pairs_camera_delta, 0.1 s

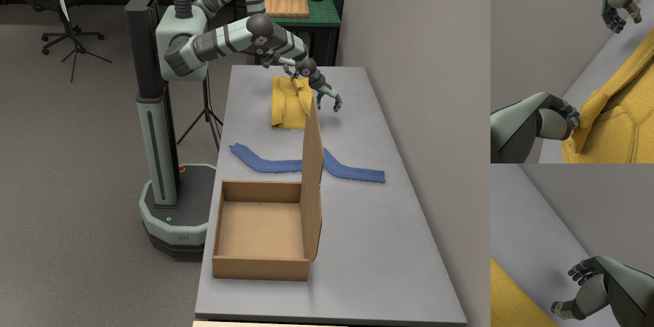R 325 -223 1650, 0 78 63, 100 2 -3, 50, tips 12 8 104, 18 71 105, 4 71 105, -11 71 102. L 217 -383 1853, 30 75 58, -95 22 22, 0, tips 14 -44 100, 19 -51 106, 4 -47 104, -10 -43 102. Base. Camera 1702, 0 -78 -63

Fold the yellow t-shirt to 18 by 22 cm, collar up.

R: position x=+0 y=+0 z=+0 grip=+1 thumb thumb_x=+0 thumb_y=+0 thumb_z=+0 index index_x=+0 index_y=+0 index_z=+0 middle middle_x=+0 middle_y=+0 middle_z=+0 ring ring_x=+0 ring_y=+0 ring_z=+0 | L: position x=-15 y=+12 z=+10 rotation rx=+0.0 ry=+1.2 rz=-1.9 thumb thumb_x=+5 thumb_y=-25 thumb_z=-18 index index_x=-2 index_y=+25 index_z=-12 middle middle_x=+0 middle_y=+8 middle_z=-4 ring ring_x=+0 ring_y=+0 ring_z=+0 | base forward=+0 left=+0 turn_left=+0.0
